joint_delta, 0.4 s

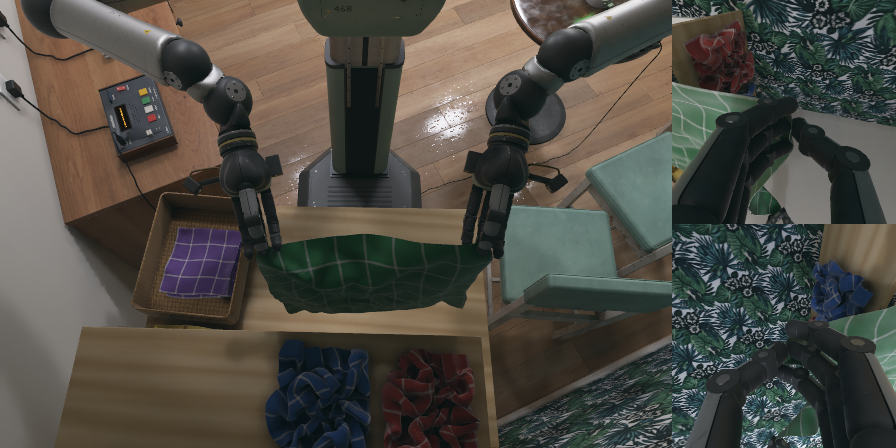R joints 103 64 -94 130 -36 -44 -59, 640 -173 1343, 92 25 -29, -28 -8 -96, 0, tips 0 -5 144, 23 11 145, 0 9 149, -23 -4 144. L joints 114 60 -104 131 -37 -44 -52, 638 159 1354, 93 -25 -28, 27 -8 96, 0, tips 0 13 146, 23 3 145, 0 -2 147, -23 3 145. Torso joints 883. Base. Camera 873 -38 2008, -38 -3 -93, -2 100 -3

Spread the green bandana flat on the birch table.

R461488485478523495474500t500510495i500500500m500487494r500500500 L456497485467536514456501t500496499i500501500m500504498r500499500 B500500500
